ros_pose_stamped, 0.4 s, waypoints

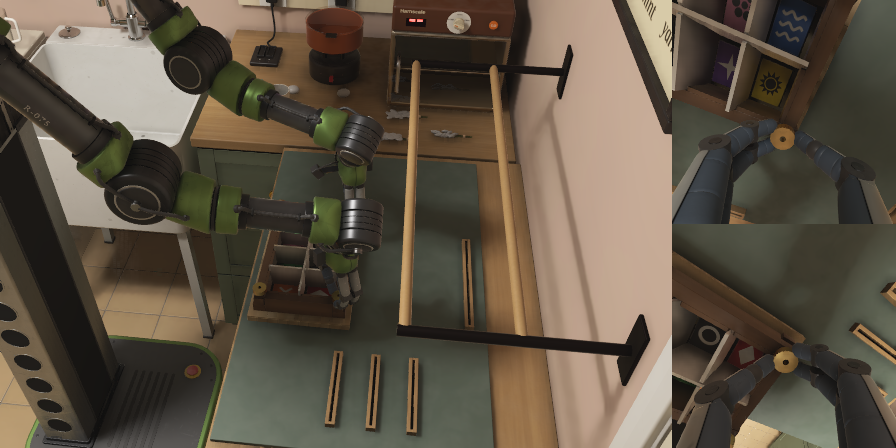R 598 -123 83, 3 -5 -100, 63 -78 5, 17, tips 0 -17 145, 12 17 146, -12 16 146. L 600 117 83, 1 -5 -100, -28 96 -5, 17, tips 0 18 144, 12 -16 146, -12 -16 146. Base. Camera 681 -977 1091, -7 72 -69, 99 11 1
right_pose: {position: {x: 0.5976, y: -0.1228, z: 0.0833}, orientation: {x: 0.943, y: 0.332, z: 0.004, w: 0.027}}
right_gripper: {position: 0.0166}
right_thumb: {thumb_x: 0.0000, thumb_y: -0.0171, thumb_z: 0.1447}
right_index: {index_x: 0.0115, index_y: 0.0170, index_z: 0.1458}
right_middle: {middle_x: -0.0115, middle_y: 0.0162, middle_z: 0.1457}
left_pose: {position: {x: 0.5998, y: 0.1172, z: 0.0827}, orientation: {x: -0.140, y: 0.990, z: -0.026, w: 0.002}}
left_gripper: {position: 0.0166}
left_thumb: {thumb_x: 0.0000, thumb_y: 0.0178, thumb_z: 0.1442}
left_index: {index_x: 0.0115, index_y: -0.0159, index_z: 0.1459}
left_middle: {middle_x: -0.0115, middle_y: -0.0157, middle_z: 0.1458}
base: {forward: 0.0000, left: 0.0000, turn_left: 0.000}

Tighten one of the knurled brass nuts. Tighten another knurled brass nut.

right_pose: {position: {x: 0.5990, y: -0.1220, z: 0.0844}, orientation: {x: 0.982, y: -0.187, z: -0.005, w: 0.022}}
right_gripper: {position: 0.0019}
right_thumb: {thumb_x: 0.0000, thumb_y: -0.0045, thumb_z: 0.1396}
right_index: {index_x: 0.0115, index_y: 0.0096, index_z: 0.1431}
right_middle: {middle_x: -0.0115, middle_y: 0.0095, middle_z: 0.1431}
left_pose: {position: {x: 0.6005, y: 0.1174, z: 0.0837}, orientation: {x: 0.371, y: 0.928, z: -0.019, w: -0.008}}
left_gripper: {position: 0.0019}
left_thumb: {thumb_x: 0.0000, thumb_y: 0.0072, thumb_z: 0.1402}
left_index: {index_x: 0.0115, index_y: -0.0071, index_z: 0.1429}
left_middle: {middle_x: -0.0115, middle_y: -0.0083, middle_z: 0.1438}
